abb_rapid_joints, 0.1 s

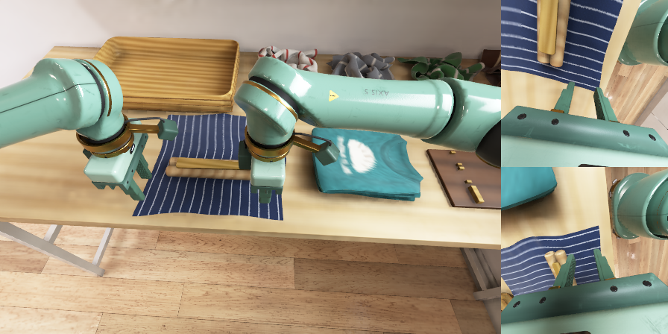R joints 92 16 -86 108 -139 116 -37, 433 -12 839, 1 0 -100, -100 1 -1, 35. L joints 78 54 -69 126 120 -123 21, 428 223 839, 0 1 -100, -100 0 0, 37. Torso joints 214. Base. Head 3 54. Camera 195 3 1236, 58 3 -81, 5 -100 0
T_ROB_R: MoveAbsJ [92.5,15.9,-85.9,107.8,-139.3,115.9,-37.1], vmax, fine, tool0;
T_ROB_R: g_MoveTo 35.1;
T_ROB_L: MoveAbsJ [78.5,53.7,-69.2,126.1,120.0,-122.8,21.4], vmax, fine, tool0;
T_ROB_L: g_MoveTo 37.0;
Set_torso [213.8];
Set_base [0.0,0.0,0.0];
Set_head [2.9,54.4];

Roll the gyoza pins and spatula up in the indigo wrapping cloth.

T_ROB_R: MoveAbsJ [92.4,16.5,-86.0,108.7,-139.1,116.1,-36.9], vmax, fine, tool0;
T_ROB_L: MoveAbsJ [78.6,52.9,-69.6,126.6,119.7,-122.5,22.5], vmax, fine, tool0;
Set_base [0.0,0.2,0.0];
